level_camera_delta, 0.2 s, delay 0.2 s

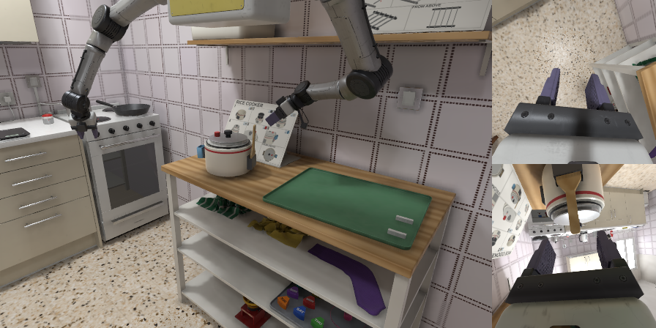R 109 268 1252, -73 64 23, -29 0 -96, 71. L -679 339 1277, -10 87 48, 98 0 21, 45. Base. Camera 1372, 0 35 94, 100 0 0

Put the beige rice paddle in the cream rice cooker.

done
